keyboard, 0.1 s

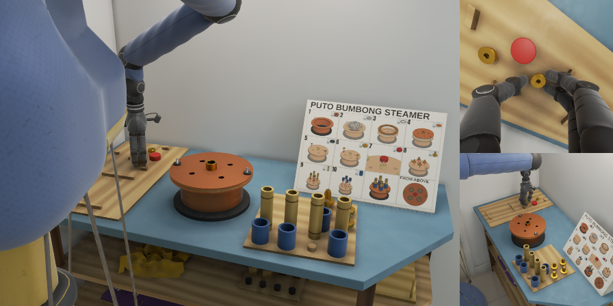R -323 666 1475, 0 100 0, 18 0 -98, 32, tips 0 -28 177, 15 26 178, -15 26 178. Base. Camera 696, 0 40 92, 100 0 0

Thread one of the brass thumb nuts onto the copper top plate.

> x9 thumb 0 1 0 index 0 -2 0 middle 0 -2 0
